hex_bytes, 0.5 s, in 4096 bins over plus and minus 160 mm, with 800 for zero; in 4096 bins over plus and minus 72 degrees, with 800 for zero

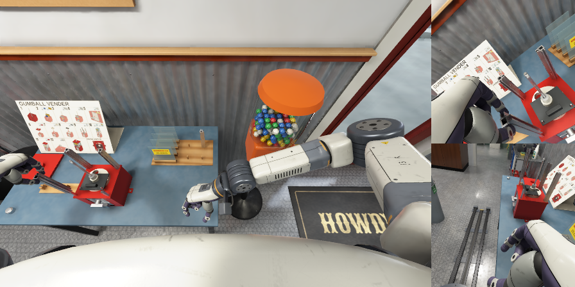R -63 605 121, -14 89 -44, -96 -2 28, 28, tips 15 17 125, 15 76 126, 7 43 74, -10 40 66, -21 39 60. L -585 534 231, 1 100 1, 0 1 -100, 8, tips 15 -29 124, 16 -59 126, 7 -45 63, -10 -43 56, -22 -42 51. Base. Head 0 56. Camera 864, 0 83 56, 100 0 0

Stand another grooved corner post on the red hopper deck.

800800800800800800B60800800800800800800800800800800800800800800800801805839800800800FFF800800800800800800800800800800800800800800800800800800800800
